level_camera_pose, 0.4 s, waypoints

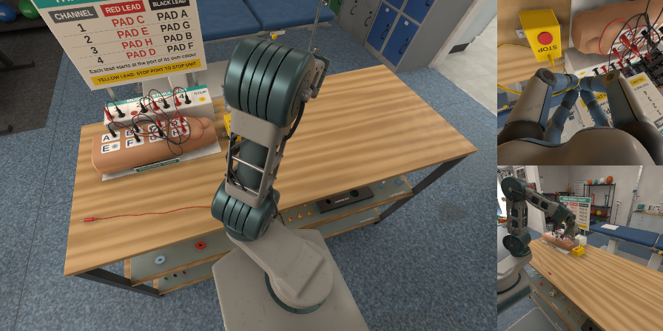R -59 506 599, -56 71 42, -67 -69 27, 11, tips 0 -17 157, 12 0 154, 0 13 154, -17 0 157. Base. Head -18 56. Camera 1526, 0 83 56, 100 0 0
R485627400444571542433431527011t500500500i500500500m500500500r500500500 B500500500 E500500

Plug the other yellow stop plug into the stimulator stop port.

R480624402451574546418443504000t500507497i495500498m500495498r511500495 E501500
